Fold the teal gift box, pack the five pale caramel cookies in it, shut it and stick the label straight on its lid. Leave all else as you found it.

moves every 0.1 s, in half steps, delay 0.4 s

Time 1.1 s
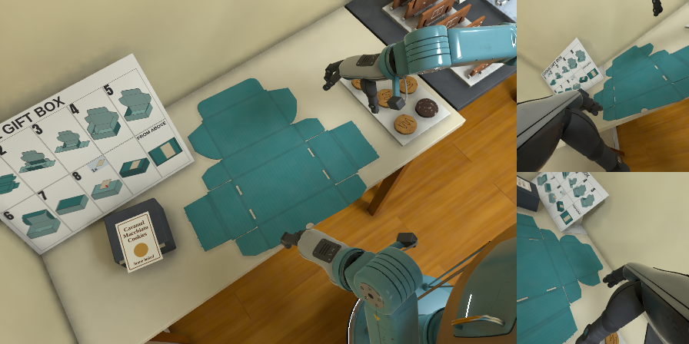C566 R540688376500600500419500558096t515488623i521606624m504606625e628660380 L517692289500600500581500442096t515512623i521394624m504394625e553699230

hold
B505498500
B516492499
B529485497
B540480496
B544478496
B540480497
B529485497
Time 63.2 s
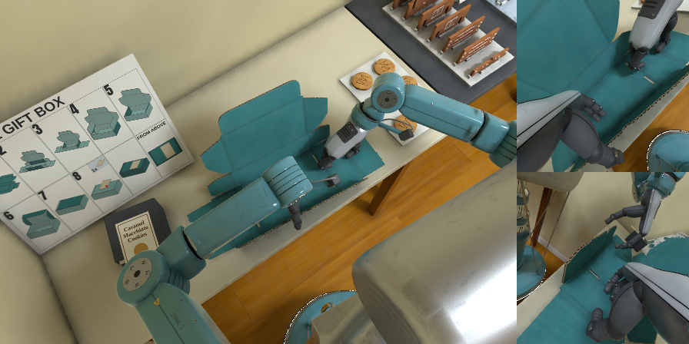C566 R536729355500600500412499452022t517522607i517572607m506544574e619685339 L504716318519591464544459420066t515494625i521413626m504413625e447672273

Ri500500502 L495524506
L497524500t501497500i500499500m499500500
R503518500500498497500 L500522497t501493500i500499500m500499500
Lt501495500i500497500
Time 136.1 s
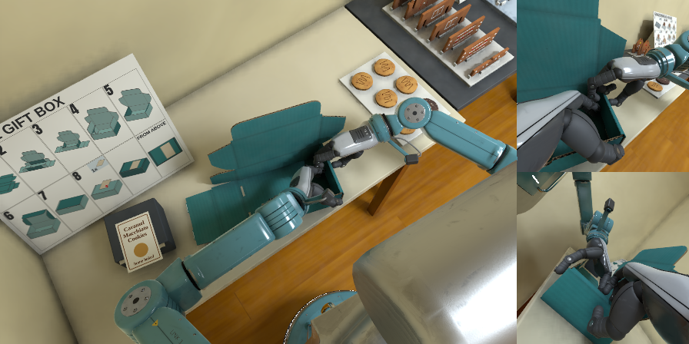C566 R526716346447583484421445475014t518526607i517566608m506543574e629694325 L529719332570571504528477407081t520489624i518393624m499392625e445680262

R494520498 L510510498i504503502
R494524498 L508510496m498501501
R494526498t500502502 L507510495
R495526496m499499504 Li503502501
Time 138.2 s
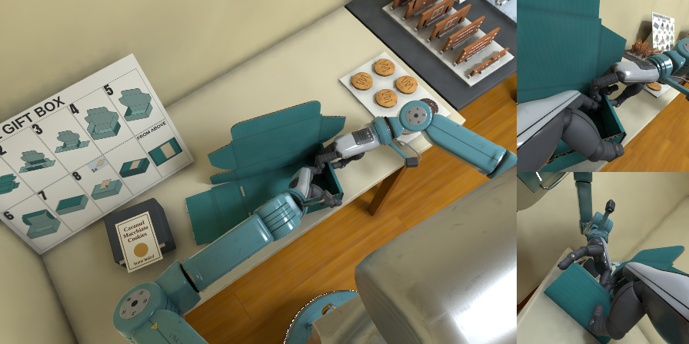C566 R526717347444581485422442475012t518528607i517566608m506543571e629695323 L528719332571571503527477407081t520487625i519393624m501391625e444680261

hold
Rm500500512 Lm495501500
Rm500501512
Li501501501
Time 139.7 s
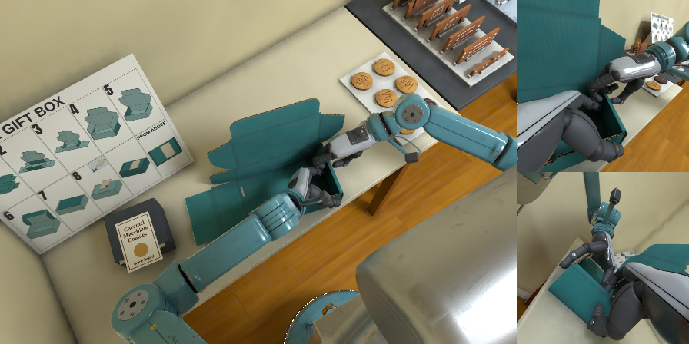C566 R527717347461592491412460473011t518528606i517566608m507541573e629690330 L528719332571571503526477406080t520487625i520394624m501391625e443679260

R497538497497500487500 L490508500
Rm499505511 Lm495501500
R500538497m499505512
Rm500506512
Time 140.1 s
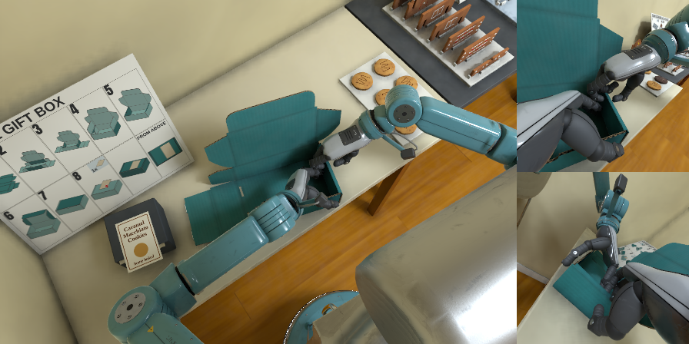C566 R528717347476597495407476471011t518528606i517566608m507541573e625687335 L527719331571570503526477406080t520487625i520394624m502391626e442679259

Rm500506512 Li499500500
Lt500497500i499500500
R497538497 Lm495500500
L496510499496498499500t500498500i501501501
hold
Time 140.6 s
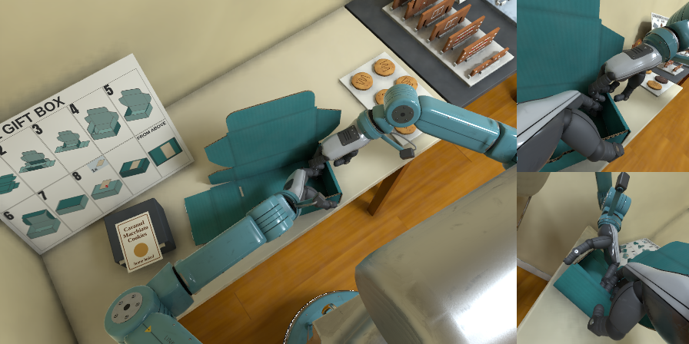C566 R528717347479598497406479472012t518528606i517567608m506542573e625687335 L526719331571570502526477406079t520487625i521394624m502393626e442678259

Rm499506513
hold
hold
hold
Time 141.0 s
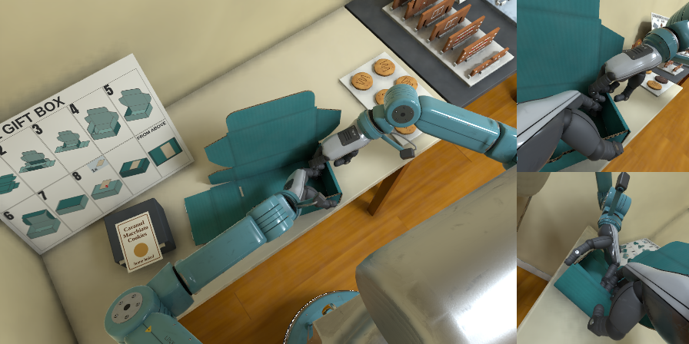C566 R528718347479598497406479472012t518528606i517567608m507542572e625687335 L526719331571570502526477406077t520485625i520394624m501392626e442678259

hold
Lm495500500
Rm499506514
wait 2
R498518496498498493500 Li500501501
R501498493498500499500
R501486493492508501500 L497510500m496499499
R507478495483516502500m500504508 Li500499500m496497499
R510474498477520502500m500502501 Li500498499
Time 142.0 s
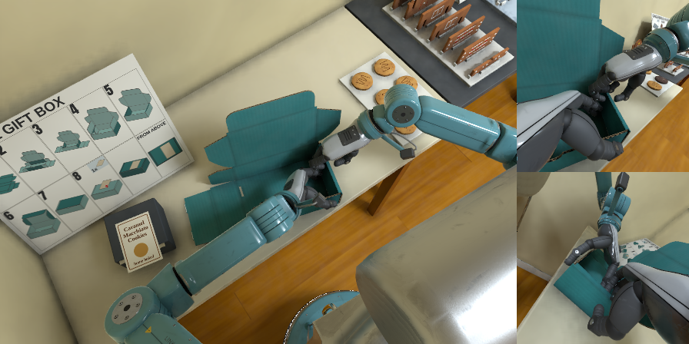C566 R528718347479598497406479472012t518528606i517567608m506542573e625687335 L526719331571570503526477406077t520485625i521394624m501392626e442678259

R511476499475522502500m500497491
R516486500473524501500m500496489
R518496500475524502500m500496491 Li500500501
R513500500485516503500
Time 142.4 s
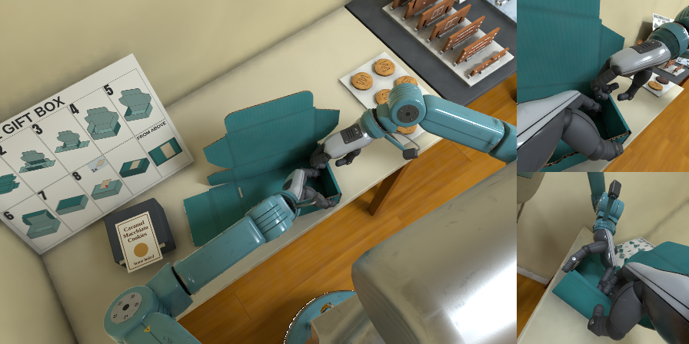C566 R529714346478597492405476479015t518528606i517567608m506548586e628686335 L525719331571570503526477406076t520485625i521396625m501394626e441678259

Li500501501
hold
hold
R506502499492506501500t499494501i499505500
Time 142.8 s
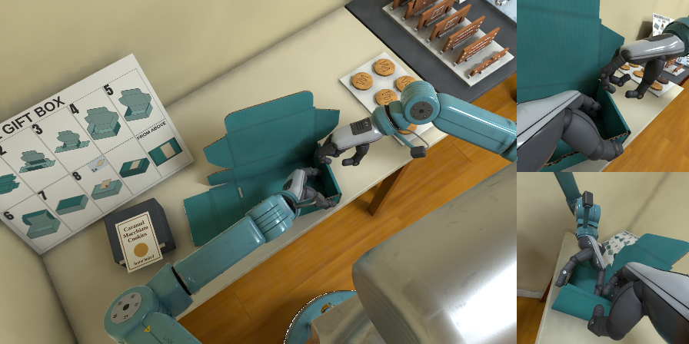C566 R532710345473594478404473500013t518528606i518567608m506544576e633686332 L525719331571570503526477406077t520485625i520395624m501393625e441678259

R511502499483514502500t498489502i499511500 Lt500499499m496496499
R516502500477520502500t497486506i498515506 Lt499498499
R517504498475524502500t497486510i498513510
R518504497475526502500t499491508i499508508
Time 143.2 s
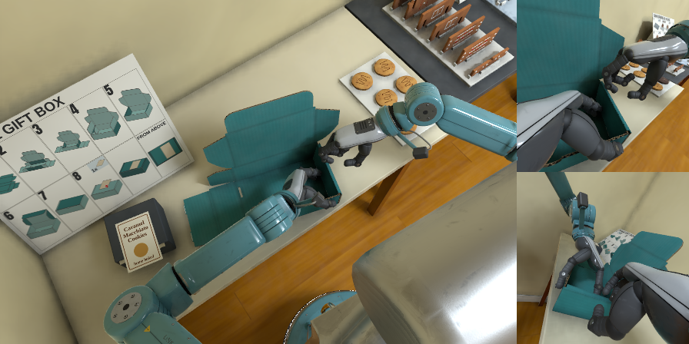C566 R532710345472593477404472503013t518528606i518567608m506544575e634686331 L525719331571570503526477406076t520485625i520395624m501394625e442678259

R520504498475524502500t499496504 Lt499498500i501502501
R520504498473524504500t499499501
R520502498473526504500t501500500
R516504500473526504500
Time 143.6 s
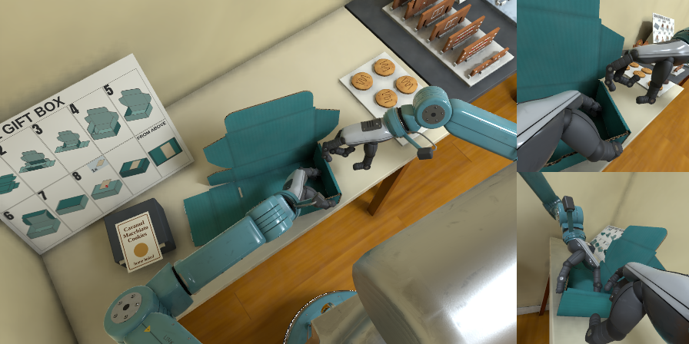C566 R535710344467588467406472521035t515513613i515582614m506544575e639686328 L525719331571570503526477406076t519485624i520395624m501393625e442678259

R510508503473524504500
R505510507472524503500
R504510508473526501500
R502510510475526502500
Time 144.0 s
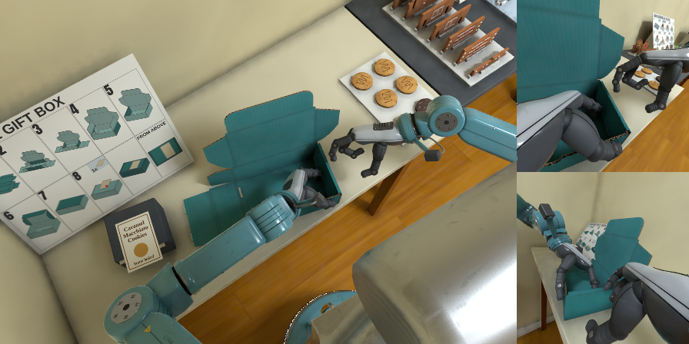C566 R539710343457580458413477544041t514509617i515585618m506544575e645685322 L525719331571570503526477406075t519484624i520395625m501393625e442678259

R501510508473524504500
R501510508473524504500
R501508508475526502500
R502508507475526502500
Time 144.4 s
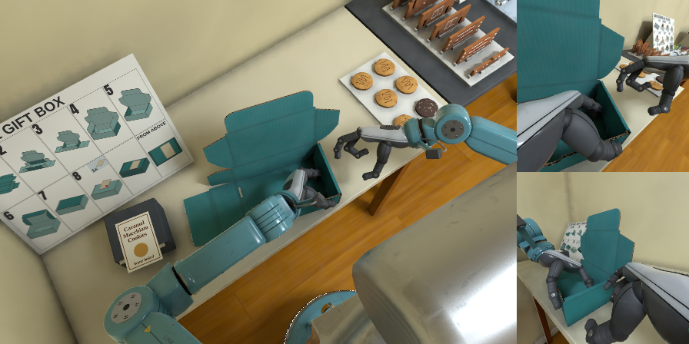C566 R541711344447569451424486563041t515509617i515585618m506544575e648685318 L525719331571570503526477406075t519484624i520395625m501393625e442678259

R502510507473524504500
R501510508473524504500
R499510507475526502500
R499510507475526502500
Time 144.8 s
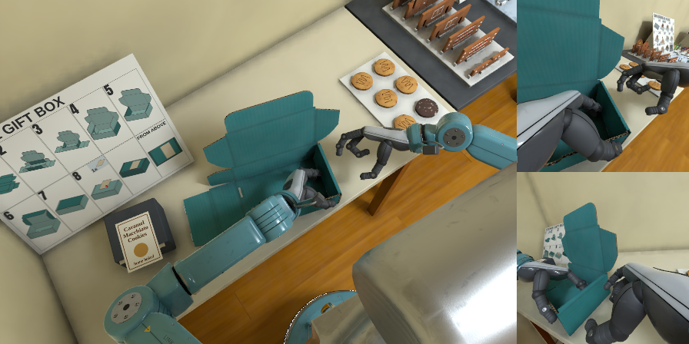C566 R540713346436558450438498578041t515509617i515585618m506544575e649687314 L525719331571570503526477406075t519484624i520395625m501393625e442678259

R498508512473526504500
R489504520473524504500
R479500529475524502500
R475498534473526501500
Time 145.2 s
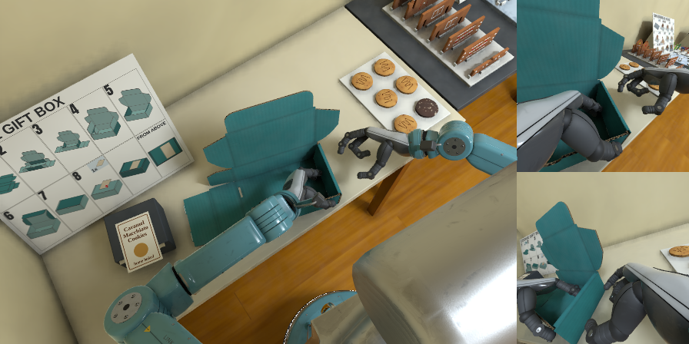C566 R540714347425546453453513587041t515509617i515585618m506544575e649689309 L525719331571570503526477406075t519484624i520396625m501393625e442678259

R475498534475526502500
R472498531476524504500
R467498525477520502500
R454498506484514500500
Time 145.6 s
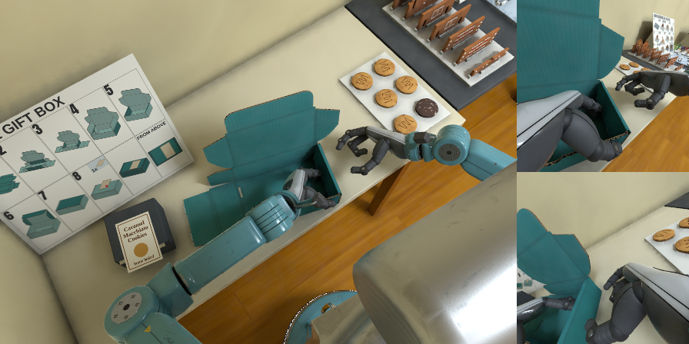C566 R538714352415535460470530590041t515509617i515585618m506544575e644695305 L525719331571570503526477406075t519484624i520396625m501393625e442678259

R445500488
R453500479502500501500
R468502476506498502500
R485504474509498502500
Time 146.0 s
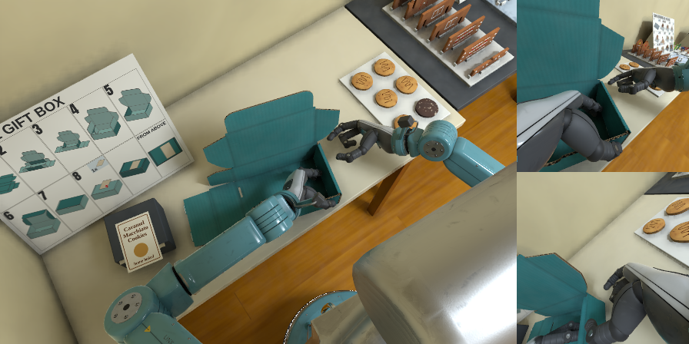C566 R531713358409527469484547587041t515509617i515585618m506544575e634701304 L525719331571570503526477406075t519484624i520396625m501393625e442678259

R497504482510498503500
R502504491509498502500
R501502496
hold
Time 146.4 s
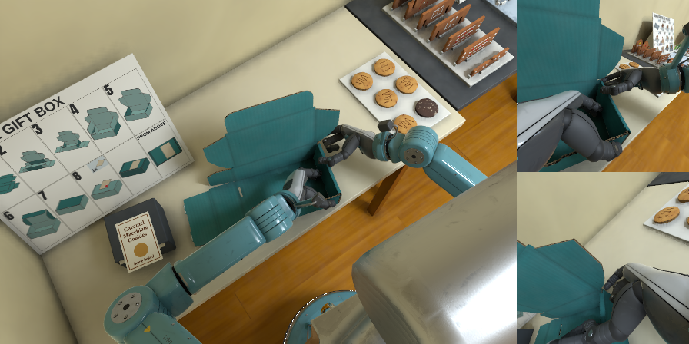C566 R521713355408526471486547587041t515509617i515585618m506544575e625705302 L525719331571570503526477406075t519484624i520396625m501393625e442678259

hold
R497504500 L502510501
R496508499 L504510501
R497508497i500498500 L507508501
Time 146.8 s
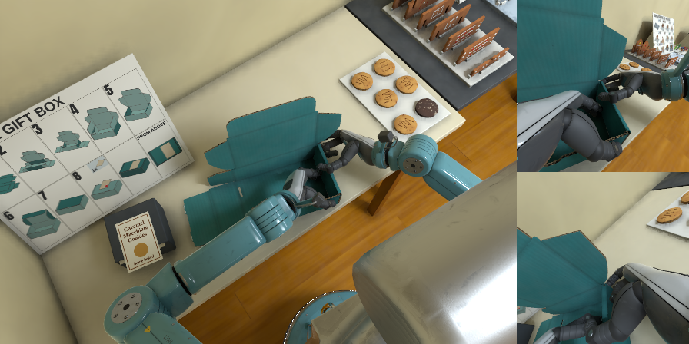C566 R521714352408526472484542589041t515509617i515586618m506544575e626706299 L525719331571570503526477406075t519484624i521396625m501393625e442678259

R498506499 L512508502
R498506499 L513508503
R498506499i499498501 L512508502
R498508499m501500501
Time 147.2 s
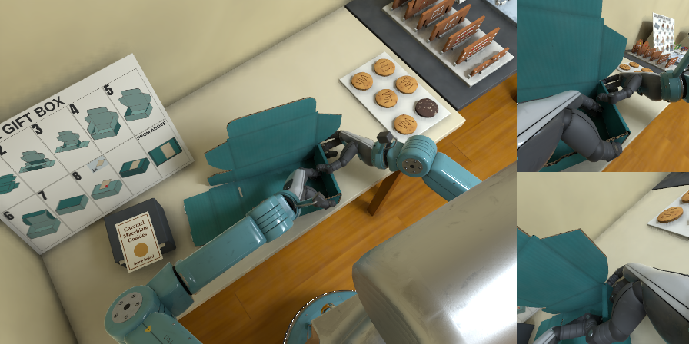C566 R521714352408526472484542590041t515509617i515586618m506544574e626706299 L526719331571570503527477406075t519485624i520396625m501394625e442678259

R498508499 L507508501
R498508499t499500500
R498508499
Rt498500500
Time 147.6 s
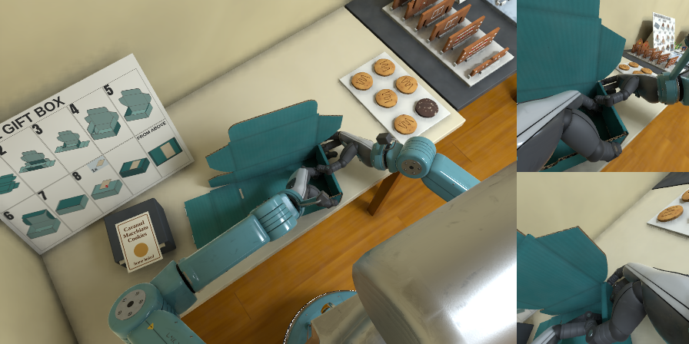C566 R521715352408526472484541590041t516509617i515585618m506543574e626706299 L527719331571571503527477407075t518484624i520396625m500393625e443679260

Ri500498499
hold
Rm499500502
Rt497501500
R498510499
R498514499
R498518499t496501500m500501502 L506510499
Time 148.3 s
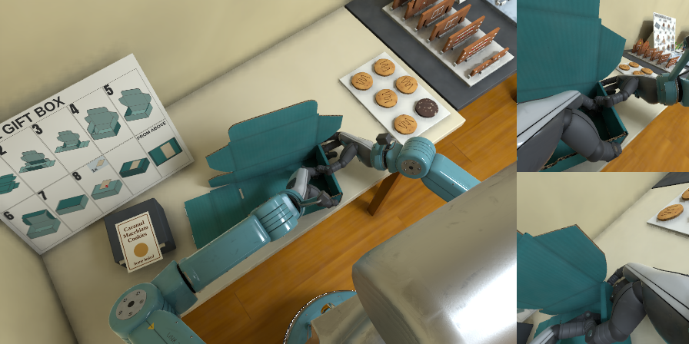C566 R521716352408526471484542589042t516508617i515585618m506543574e626706299 L527719332571571503528477407075t518484624i520396625m500393625e443679260

R500520497
R500522497t494502499
R498524496 L506510499t500500501
R498524496t491503499i499499500
R500524497
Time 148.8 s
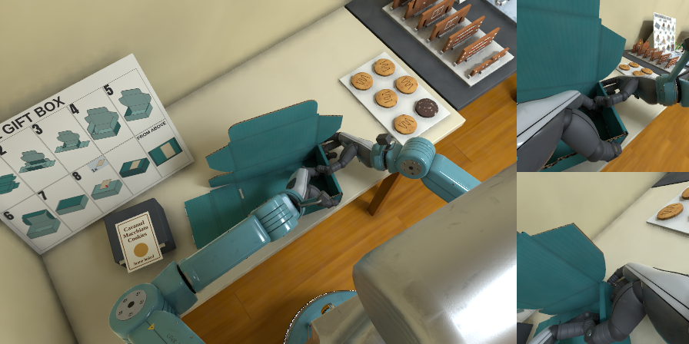C566 R521716352408526471484542589042t518507617i515585618m506543574e626706299 L527719331571571503528477407075t518484624i520396625m500392625e443679260

R500524497t489504499 L506510499t501499500
Lt501498500
Rt487505499 Lt501498499
hold
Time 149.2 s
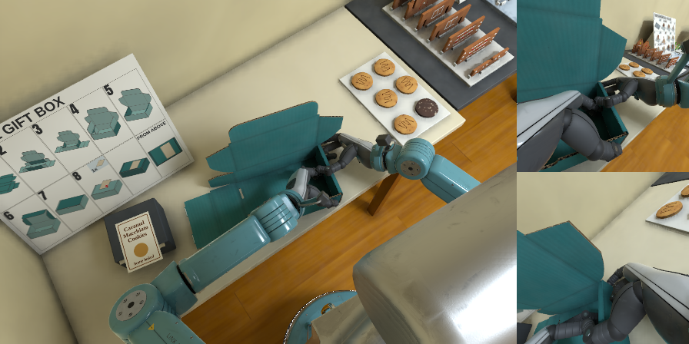C566 R521717352408526471484542589043t520506617i515585618m506544574e626706299 L527719331571570504528477407076t518485625i520396625m500393625e443679260

Rt486506499
Rt485506499
Rm501500501
R497526497t484507498 L503510500
R497528497t483507498 L500510497
R500530497 L497510497
R500532497503498500500 L497510497
Rt483508498
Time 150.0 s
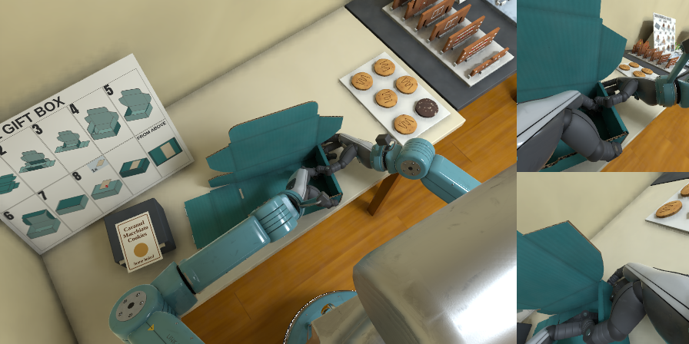C566 R521717352408526471484543589043t519507617i515585618m506544574e626706299 L527719331571570504528477407076t518485624i520396625m501393624e443679260

L497508500
Rm499499501
hold
Ri500498500
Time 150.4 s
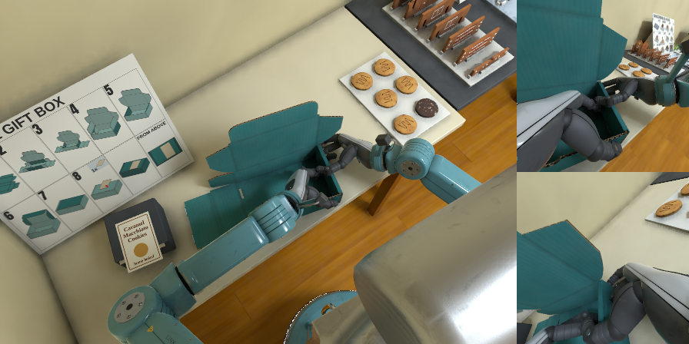C566 R521718352408525471484543589043t520507617i515585618m507544574e626706299 L527719331571570503527477406076t519484624i520396625m502392625e443679259

Rt482508497
hold
R498522499m500500501
R498514499 L500506500
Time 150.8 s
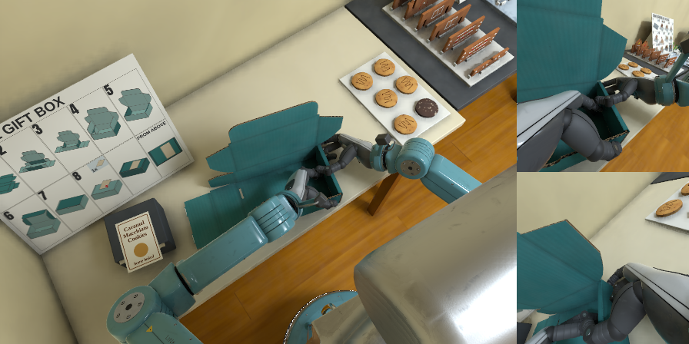C566 R521718352408526471484544589042t520507617i515585618m506543574e626706299 L527719331572570503526477406075t519484624i520396625m502391625e442679259

R498506499 L502506501
R500502500t484507499 L503504503
R500504503t485506499 L505504504
R503506505t487505499 L508506506496498499500t500499499
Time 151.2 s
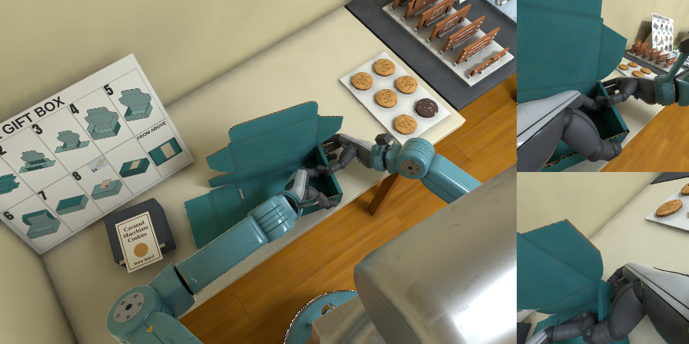C566 R521718352408526471484544588041t519508616i515585618m506543574e626706299 L527719331572570502526477406075t519484624i521396625m502391625e442679259

R508508512503494503500 L513506513496496499500
R515510520503492503500t489504499 L520506519497496500500
R521512525504492501500t490504500m500501501 L527506527497494500500t501497500
R524512530503492500500t491503500m500501501 L531506531498494499500
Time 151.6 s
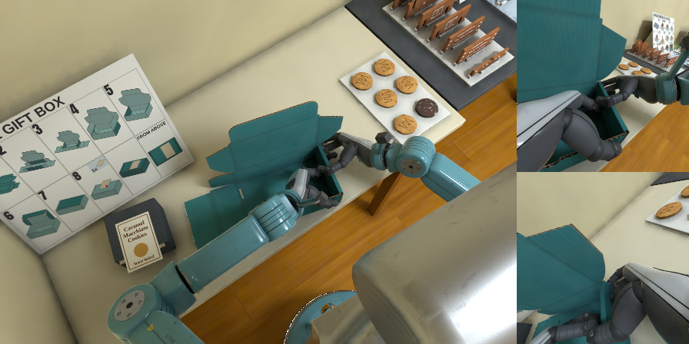C566 R521717352408527471485544589040t514510616i515586618m506543574e626706299 L527719331571570502526476407075t519484624i520397625m500391625e443679260

R527512533503490500500t492503500 L533506535497492497500t500497500m497497500e535508534
R530514535502488501500t493503500 L536506538497492497500e540506536
R529512537502488501500 L538508539497492500500e545508534
R529512537503490500500t493503500 L536508538497492500500e546510533
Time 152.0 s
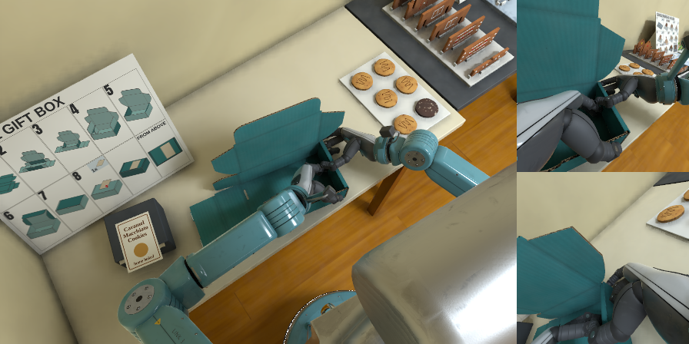C566 R523716355409526468481543588039t512510616i515585618m506543574e629704304 L530719335571570505531476408075t519485623i520397625m500392625e447681263

R529512534503490500500t494503500 L535508536498492499500e543508530
R526510532502490501500 L533508532497492497500
R522510526502492501500t494504500i500500499 L528506529496494499500
R519510521502494501500m500500499 L522508523497496500500
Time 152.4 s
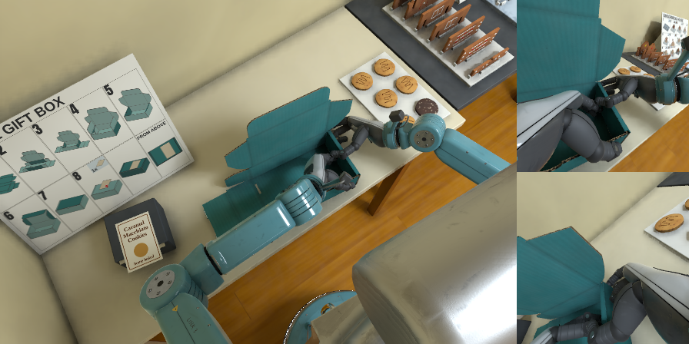C566 R529716362411526461475543586040t512509617i515584618m506544575e634698313 L537719342571570510537476410075t519484624i520397625m500392625e455683270

R513510516502494501500t495504500 L516508518498496499500
R510510510i500500501 L511508512
Rt495503500i500500501 L506508508
R503510503t495503500
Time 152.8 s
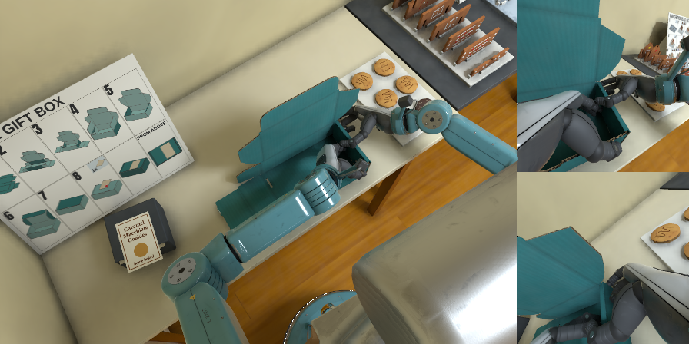C566 R534716368414526456469543585041t513508617i515584618m506544575e636695318 L544719349570570514542476413075t519484624i520397625m500392625e463684275

hold
Rt495503500
R503506503 L500504500
R510496510503498500500 L489490488497504500500
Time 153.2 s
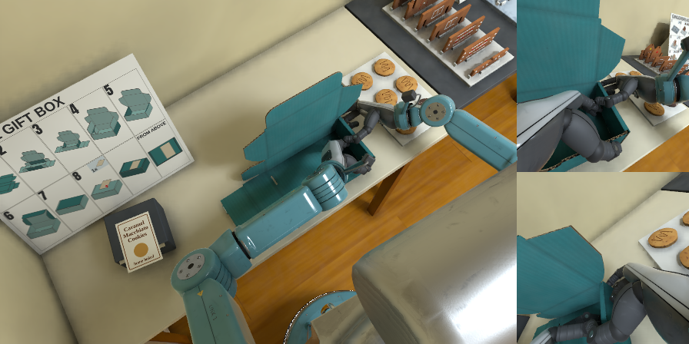C566 R536716370415526454467543584041t514509617i515585618m506544574e636694319 L546719351570570516544476414075t519484624i520397625m500392625e466685277

R519486521504498498500 L473472476500508503500
R536480522509496495500t496503499 L458454466506518508500
R551478511515494489500t500501500 L451446462514526511500e429456483
R551478488517492483500t504498500 L454456467515530513500
R547478468519490480500t505497500 L460470473516530516500
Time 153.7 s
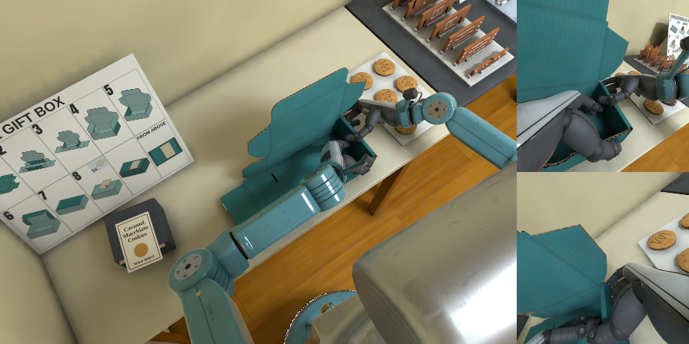C566 R537716372416527453467543584040t512509617i515585618m506544574e636693320 L544717349569570515543476413074t519482624i521397625m498390625e465684276

R537478461521490478500 L463474475516532516500
R529480459521490478500 L463474475516532516500
R514480465521488478500 L463476475516532516500
R500482472521488478500 L465476476516532516500
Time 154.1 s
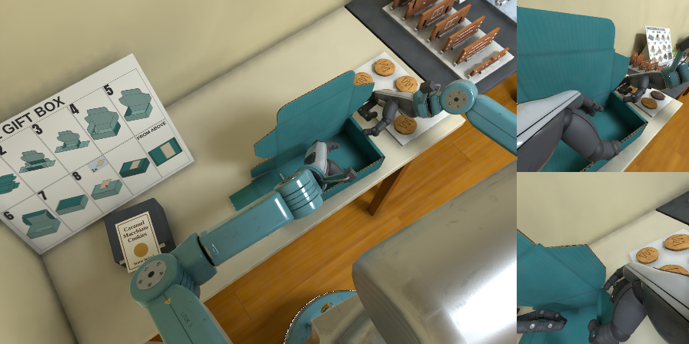C566 R548711372421540453467537587040t512510617i515585618m506544574e643687321 L534707342565575510527489404074t519482624i521397625m497389625e451677272

R489486478522488477500 L465478476517530514500e459450477
R482488480522488477500 L465482474515530513500
R480486483521490478500 L466494469514530514500
R480486483521490478500 L467504468516532516500
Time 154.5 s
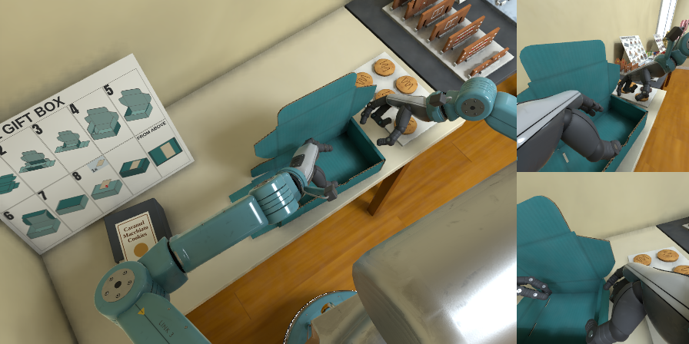C566 R553707364433560456466528590041t515509617i515585618m506544574e653678320 L526702336557582505504503400074t519482624i521397625m497389625e440668268

R478488482521490478500 L467512465516532516500
R476492482521490478500 L467516465516530516500
R473496483522490477500 L468518463516530516500
R471498484522490477500 L468518463516532516500
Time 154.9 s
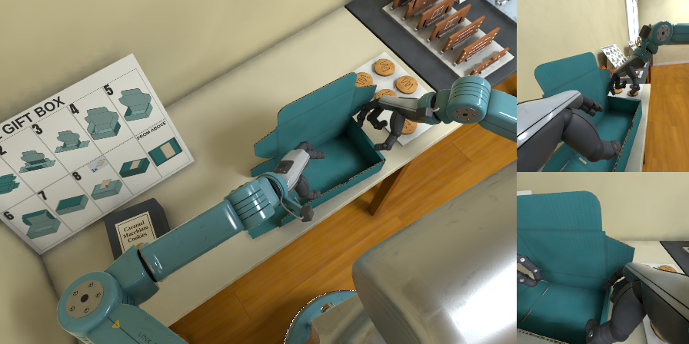C566 R550705360449577462463519591041t515509617i515585618m506544574e651677325 L518699330549587503481515403074t519482624i521397625m497389625e432658262

R469500485519488477500 L466518462516532516500
R467502486519488477500 L466518462516532516500e485448480
R467504486522490477500 L468518463516532516500e489442488
R469504485522490477500 L468518463516530516500e491454485
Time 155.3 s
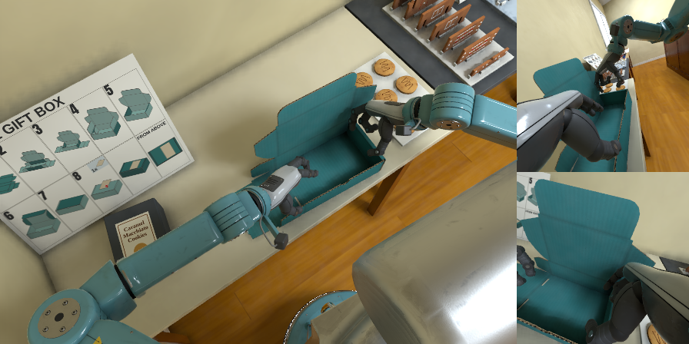C566 R545704356465590473459511590041t515508617i515585618m506544574e642680331 L511703322539592504457523413074t519482624i521397625m497389625e427652254

R469504485521490478500 L466518462516530516500e492474475
R469504485519490480500 L468516463516530516500e491496464
R475504487517492483500 L476514470513526513500e492512465
R482504490513494487500 L482512478509520508500e494514472
